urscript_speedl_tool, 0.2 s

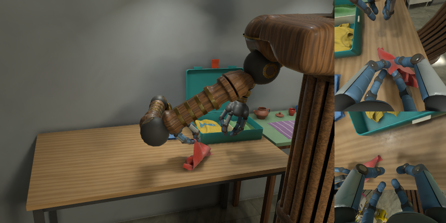R 354 733 1582, -24 97 -7, 71 13 -69, 33, tips 0 -35 179, 38 0 179, 0 17 179, -33 0 179. L 159 756 1526, 66 74 10, 60 -45 -66, 38, tips 0 30 179, 11 0 179, 0 -28 179, -8 0 177. Base. Camera 872, 1 37 93, 100 -3 0

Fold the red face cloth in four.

speedl(in_tool([0.000, 0.000, 0.000, 0.00, 0.00, 0.00]), a=5) # right
rq_move(213) # right
set_thumb([0.000, 0.000, 0.000]) # right
set_index([0.000, 0.000, 0.000]) # right
set_middle([0.000, 0.000, 0.000]) # right
set_ring([0.000, 0.000, 0.000]) # right
speedl(in_tool([0.052, 0.050, -0.071, 0.11, -0.11, 0.21]), a=5) # left
rq_move(205) # left
set_thumb([0.000, 0.000, 0.000]) # left
set_index([0.000, 0.000, 0.000]) # left
set_middle([0.000, 0.000, 0.000]) # left
set_ring([0.000, 0.000, 0.000]) # left
set_base([0.000, 0.000, 0.00])
